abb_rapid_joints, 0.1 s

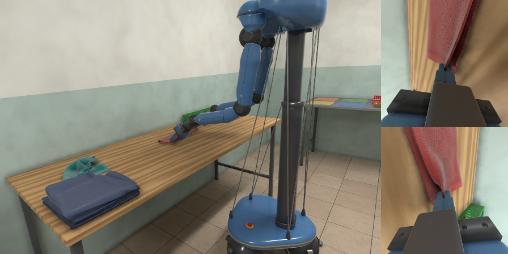R joints -9 2 77 -13 -31 -73, 602 -162 31, 76 0 -64, 64 0 76, 4. L joints -3 1 79 -8 -30 -83, 599 205 32, 76 3 -64, -65 4 -76, 4. Torso joints 767. Base. Camera -211 1449 505, 46 -85 -26, -89 -46 -5
T_ROB_R: MoveAbsJ [-8.6,2.1,77.4,-13.0,-30.6,-72.9], vmax, fine, tool0;
T_ROB_R: g_MoveTo 4.1;
T_ROB_L: MoveAbsJ [-2.9,0.9,78.9,-7.8,-30.2,-83.5], vmax, fine, tool0;
T_ROB_L: g_MoveTo 3.5;
Set_torso [766.9];
Set_base [0.0,0.0,0.0];

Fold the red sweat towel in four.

T_ROB_R: MoveAbsJ [-8.6,2.2,77.3,-13.1,-30.4,-72.8], vmax, fine, tool0;
T_ROB_R: g_MoveTo 0.0;
T_ROB_L: MoveAbsJ [-2.8,1.1,78.7,-7.8,-30.3,-83.6], vmax, fine, tool0;
T_ROB_L: g_MoveTo 6.0;
Set_base [-0.1,-0.1,0.0];
